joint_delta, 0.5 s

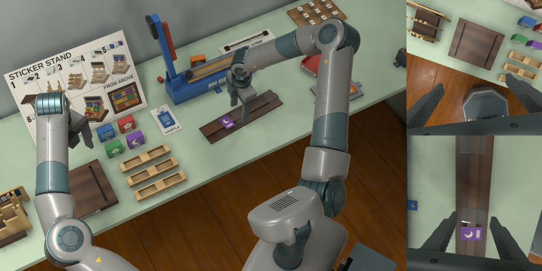R joints -34 124 1 106 -67 49 137, 498 -542 54, 0 0 -100, -87 49 0, 67. L joints 111 8 -91 57 -73 103 -129, 707 33 316, 0 0 -100, 0 -100 0, 128. Torso joints 627. Base. Camera -68 513 1692, 31 -46 -83, -83 -55 -1

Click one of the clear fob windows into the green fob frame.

R461502510492493475505497 B500500500
